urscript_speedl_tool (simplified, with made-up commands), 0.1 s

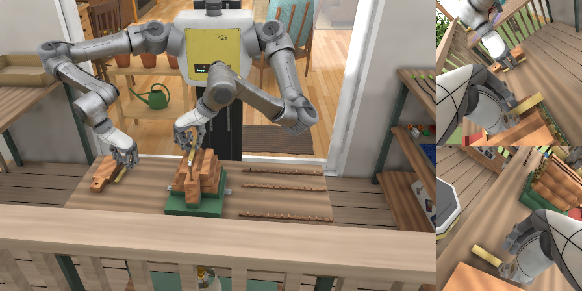R -347 709 919, -20 98 5, 96 20 -21, 23, tips 15 31 134, 25 70 135, 7 70 135, -11 44 71. L -96 595 847, 5 100 2, 99 -5 -12, 8, tips 16 -37 134, 26 -61 136, 7 -61 136, -11 -46 62. Base. Camera 1574, -1 57 82, 100 3 0

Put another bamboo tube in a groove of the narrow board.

right: speedl(in_tool([0.000, 0.000, 0.000, 0.00, 0.00, 0.00]), a=5)
right: rq_move(199)
right: set_thumb([0.000, 0.000, 0.000])
right: set_index([0.000, 0.000, 0.000])
right: set_middle([0.000, 0.000, 0.000])
right: set_ring([0.000, 0.000, 0.000])
left: speedl(in_tool([0.000, 0.000, 0.000, 0.00, 0.00, 0.00]), a=5)
left: rq_move(255)
left: set_thumb([0.000, 0.009, -0.002])
left: set_index([0.000, 0.000, 0.000])
left: set_middle([0.000, 0.000, 0.000])
left: set_ring([0.000, 0.000, 0.000])
set_base([0.000, 0.000, 0.00])
